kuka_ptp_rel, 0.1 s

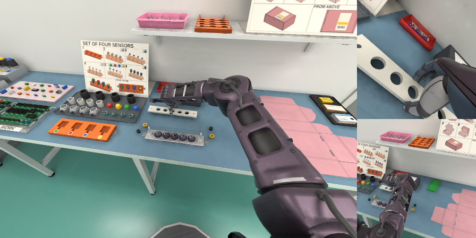R joints 93 14 -122 62 67 -54 87, 665 -97 28, 0 0 -100, 93 -37 0, 38, tips 12 15 104, 20 66 105, 6 66 105, -8 34 52, -18 33 46. Torso joints 601. Base. Head -12 46. Camera 132 -18 523, 68 -14 -72, -21 -98 0

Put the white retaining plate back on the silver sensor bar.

PTP_REL {A1 3.35, A2 1.74, A3 -0.45, A4 6.07, A5 0.00, A6 -2.03, A7 2.68}
GRIP(23.3)
